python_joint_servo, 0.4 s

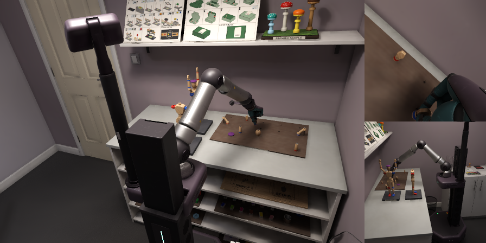R joints 19 50 -1 76 -14 17 0, 686 -237 73, -5 -21 -98, 98 -19 -1, 0, tips 15 39 125, 16 57 126, 6 45 64, -10 42 57, -22 41 52. Torso joints 644. Base. Camera -644 -398 859, 78 39 -50, 39 -91 -10
arm.servo_j([0.331, 0.872, -0.018, 1.320, -0.251, 0.294, -0.001])
arm.gripper.move(0.000)
arm.move_thumb(0.015, 0.039, 0.125)
arm.move_index(0.016, 0.057, 0.126)
arm.move_middle(0.006, 0.045, 0.064)
arm.move_ring(-0.010, 0.042, 0.057)
arm.move_little(-0.022, 0.041, 0.052)
torso.move(0.644)
base.move(0.000, 0.000, 0.000)

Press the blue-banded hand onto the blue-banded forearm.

arm.servo_j([-0.075, 0.736, -0.381, 1.538, -0.276, 0.338, 0.465])
arm.move_thumb(0.016, 0.048, 0.122)
arm.move_index(0.017, 0.048, 0.123)
arm.move_ring(-0.010, 0.043, 0.056)
arm.move_little(-0.021, 0.041, 0.052)
